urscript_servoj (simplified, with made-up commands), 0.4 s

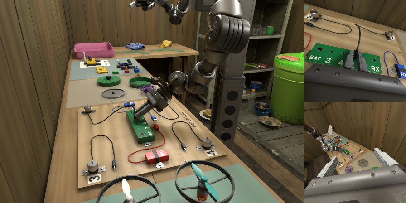R joints 21 47 -5 133 -60 11 -113, 423 -165 441, 25 94 -25, 97 -24 7, 110. L joints 0 56 -77 98 61 -38 -119, 365 475 50, 78 30 -55, 37 -93 0, 12. Torso joints 929. Base. Camera 252 1223 449, 6 -91 -41, -100 -7 0
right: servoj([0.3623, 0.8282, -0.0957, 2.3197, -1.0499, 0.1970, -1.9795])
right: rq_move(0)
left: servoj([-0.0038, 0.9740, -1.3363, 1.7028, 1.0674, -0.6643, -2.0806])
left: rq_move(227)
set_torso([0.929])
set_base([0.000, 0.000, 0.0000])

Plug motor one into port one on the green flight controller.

right: servoj([0.3724, 0.8239, -0.1027, 2.3167, -1.0537, 0.1925, -1.9763])
left: servoj([0.0005, 0.9638, -1.3359, 1.6724, 1.0373, -0.6589, -2.0508])
left: rq_move(255)
set_base([0.000, 0.000, -0.0004])
